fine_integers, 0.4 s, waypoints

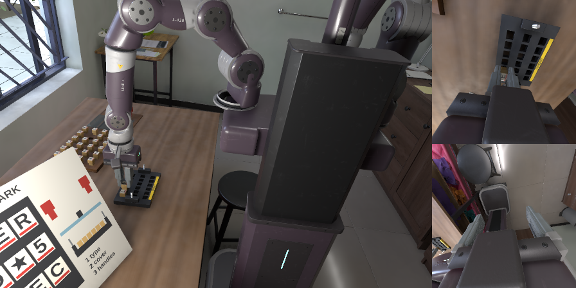R 306 -167 279, 0 0 -100, 0 -100 0, 94. L -65 490 51, 0 -2 -100, 0 -100 2, 16. Base. Camera -739 223 661, 84 1 -54, 8 -99 10
30570,-16682,27937,31407,5,-3,9400,-6534,49032,5054,31257,76,-76,1629,0,0,0

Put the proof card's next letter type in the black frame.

30562,-16713,27932,31414,5,18,9400,-6517,49002,3377,31366,-138,-33,1434,6,18,0
